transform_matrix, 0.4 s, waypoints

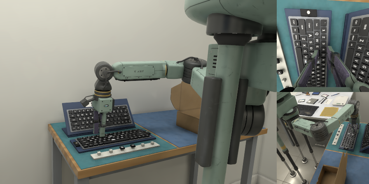R 640 287 26, 8 2 -100, 97 24 8, 24. Camera -260 420 352, 94 -30 -17, -29 -95 5
matrix: -0.241 0.967 0.081 0.640 0.970 0.241 0.017 0.287 -0.003 0.082 -0.997 0.026; gripper: 0.024

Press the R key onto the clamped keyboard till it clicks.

matrix: -0.242 0.966 0.086 0.640 0.970 0.241 0.019 0.287 -0.003 0.088 -0.996 0.018
